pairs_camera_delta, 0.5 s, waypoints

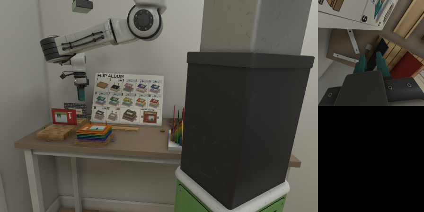R -456 -44 1143, -3 97 25, 55 22 -80, 26. Base. Camera 372, 4 -97 -25

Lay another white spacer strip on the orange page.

position x=-28 y=+64 z=+82 rotation rx=+0.3 ry=-0.1 rz=+0.3 | base forward=+0 left=+0 turn_left=+0.0
